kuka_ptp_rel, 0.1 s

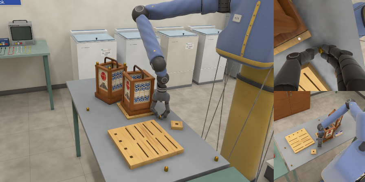R joints 80 33 -123 110 -55 -21 17, 578 -156 825, 0 1 -100, -83 56 0, 7, tips 0 -14 176, 15 15 178, -15 15 178. Torso joints 917. Base. Camera 1362 958 1620, -43 -80 -42, -89 46 4

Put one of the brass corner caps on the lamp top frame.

GRIP(0.0)
SET_index({index_x 0.0, index_y -1.1, index_z -0.7})
SET_middle({middle_x 0.0, middle_y -1.2, middle_z -0.8})
